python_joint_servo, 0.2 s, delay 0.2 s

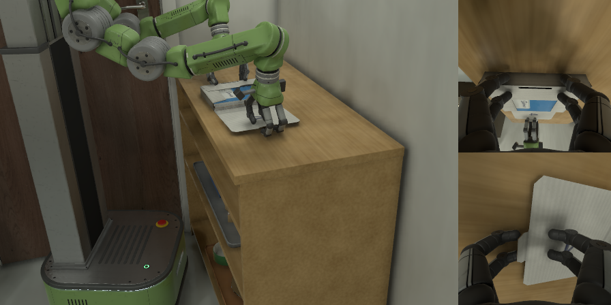R joints 5 11 39 54 136 141 4, 550 -195 5, -7 18 -98, -50 85 19, 39, tips 18 -28 131, 18 28 131, -18 28 131, -18 -28 131. L joints 8 -40 70 78 164 125 -24, 427 133 35, 17 -43 -89, 93 37 0, 82, tips 19 49 147, 18 -49 147, -18 -48 147, -18 50 147. Torso joints 647. Base. Camera 591 -1445 545, -10 89 -44, 99 9 -5
right.servo_j([0.085, 0.198, 0.684, 0.943, 2.375, 2.456, 0.062])
right.gripper.move(0.039)
right.move_thumb(0.018, -0.028, 0.131)
right.move_index(0.018, 0.028, 0.131)
right.move_middle(-0.018, 0.028, 0.131)
right.move_ring(-0.018, -0.028, 0.131)
left.servo_j([0.147, -0.702, 1.223, 1.365, 2.859, 2.176, -0.413])
left.gripper.move(0.082)
left.move_thumb(0.019, 0.049, 0.147)
left.move_index(0.018, -0.049, 0.147)
left.move_middle(-0.018, -0.048, 0.147)
left.move_ring(-0.018, 0.050, 0.147)
torso.move(0.647)
base.move(0.000, 0.000, 0.000)

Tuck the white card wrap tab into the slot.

right.servo_j([0.013, 0.169, 0.658, 1.025, 2.287, 2.386, 0.295])
right.gripper.move(0.034)
right.move_thumb(0.018, -0.026, 0.131)
right.move_index(0.018, 0.023, 0.129)
right.move_middle(-0.018, 0.024, 0.129)
right.move_ring(-0.018, -0.024, 0.129)
left.servo_j([0.137, -0.704, 1.210, 1.370, 2.858, 2.151, -0.397])
left.move_thumb(0.019, 0.048, 0.147)
left.move_middle(-0.018, -0.049, 0.148)
left.move_ring(-0.018, 0.047, 0.147)
